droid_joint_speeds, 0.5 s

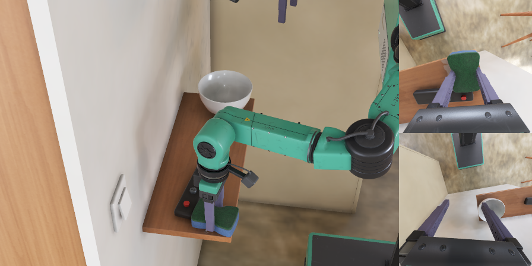R joints 116 47 -93 104 -69 101 -105, 361 -105 1204, 0 0 -100, 27 96 0, 80. L joints 51 66 -56 88 76 -87 7, 472 411 970, 0 -1 -100, 19 98 -1, 47. Torso joints 865. Camera 331 1322 2027, 14 -74 -66, -99 -17 -2

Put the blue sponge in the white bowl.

[0.00, 0.00, 0.00, 0.00, 0.00, 0.00, 0.00, 0.00, 0.01, 0.00, 0.02, -0.10, 0.00, 0.01, -0.09, 0.43, 0.000]
